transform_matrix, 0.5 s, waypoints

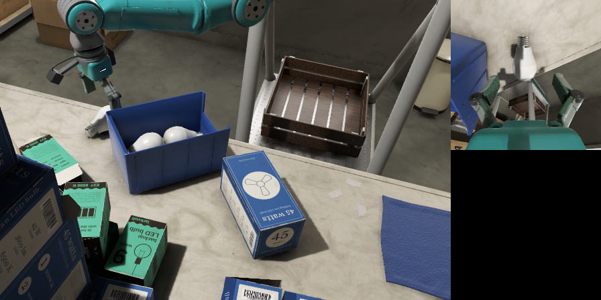R 841 -522 82, -9 5 -99, -48 -88 0, 96. Camera 1585 -58 713, -73 -15 -67, -27 96 8
matrix: 0.874 -0.477 -0.091 0.841 -0.474 -0.879 0.051 -0.522 -0.104 -0.001 -0.995 0.082; gripper: 0.096

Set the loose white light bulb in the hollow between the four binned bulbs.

matrix: 0.862 -0.498 -0.092 0.837 -0.496 -0.867 0.051 -0.516 -0.105 0.002 -0.994 0.024
